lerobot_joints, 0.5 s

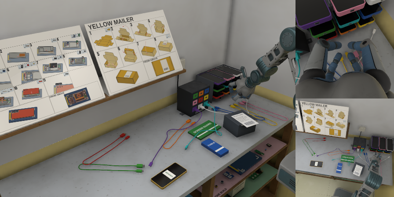R joints 15 -7 28 124 3 -16 139, 717 -131 82, 68 -15 -72, -65 -58 -49, 32, tips 0 -26 158, 26 0 157, 0 26 157, -26 0 157. Torso joints 578. Base. Camera -368 1014 854, 78 -41 -47, -47 -88 -1
{"j1.pos": 15.1, "j2.pos": -7.1, "j3.pos": 27.9, "j4.pos": 123.8, "j5.pos": 3.3, "j6.pos": -15.9, "j7.pos": 139.2, "grip.pos": 20, "thumb_x.pos": 0.0, "thumb_y.pos": -25.7, "thumb_z.pos": 157.5, "index_x.pos": 25.7, "index_y.pos": 0.0, "index_z.pos": 157.4, "middle_x.pos": 0.0, "middle_y.pos": 25.7, "middle_z.pos": 157.5, "ring_x.pos": -26.0, "ring_y.pos": 0.0, "ring_z.pos": 157.4, "t1.pos": 578.1, "forward.pos": 0.0, "left.pos": 0.0, "turn_left.pos": 0.0}

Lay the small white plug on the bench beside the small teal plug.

{"j1.pos": 19.5, "j2.pos": -1.5, "j3.pos": 38.7, "j4.pos": 109.3, "j5.pos": 3.4, "j6.pos": -12.4, "j7.pos": 139.1, "grip.pos": 20, "thumb_x.pos": 0.0, "thumb_y.pos": -25.6, "thumb_z.pos": 157.6, "index_x.pos": 25.6, "index_y.pos": 0.0, "index_z.pos": 157.4, "middle_x.pos": 0.0, "middle_y.pos": 26.1, "middle_z.pos": 157.3, "ring_x.pos": -25.9, "ring_y.pos": 0.0, "ring_z.pos": 157.5, "t1.pos": 578.1, "forward.pos": 0.0, "left.pos": 0.0, "turn_left.pos": 0.0}
